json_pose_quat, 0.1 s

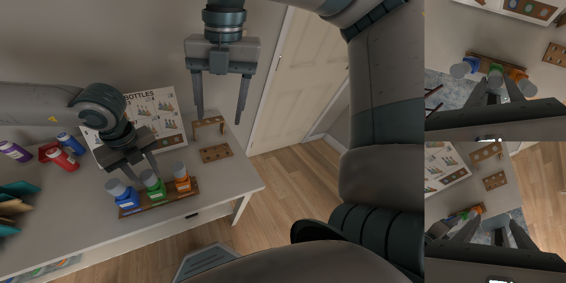R 425 -138 1158, 0 0 -100, -50 -87 0, 84. L 436 98 968, 0 0 -100, 41 -91 0, 50. Base. Camera 154 -26 1383, 64 -22 -74, -32 -95 1
{"right": {"position": [0.425, -0.138, 1.158], "rotation": [0.000, -0.966, 0.258, 0.000], "gripper": 0.084}, "left": {"position": [0.436, 0.098, 0.968], "rotation": [0.000, 0.978, 0.209, -0.002], "gripper": 0.050}, "base": [0.000, 0.000, 0.000]}

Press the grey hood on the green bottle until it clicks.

{"right": {"position": [0.424, -0.138, 1.158], "rotation": [0.000, -0.966, 0.258, -0.001]}, "left": {"position": [0.435, 0.098, 0.978], "rotation": [0.000, 0.978, 0.208, -0.001]}}
